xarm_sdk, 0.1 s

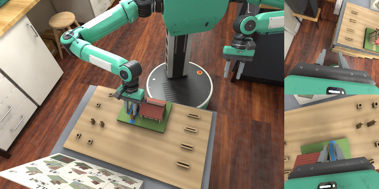R 551 -387 106, 32 -16 -93, -43 -90 0, 27. L 494 77 187, 50 -18 -85, -34 -94 0, 40. Camera 987 -314 848, -57 -1 -82, 11 99 -9
right.set_servo_cartesian([551.4, -387.0, 105.6, -180.0, -21.1, -25.8])
right.set_gripper_position(211)
left.set_servo_cartesian([494.0, 76.9, 186.5, 179.7, -32.3, -19.7])
left.set_gripper_position(310)

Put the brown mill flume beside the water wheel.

right.set_servo_cartesian([551.5, -387.3, 122.3, -180.0, -21.1, -25.8])
left.set_servo_cartesian([494.1, 76.7, 186.4, 179.7, -32.3, -19.7])
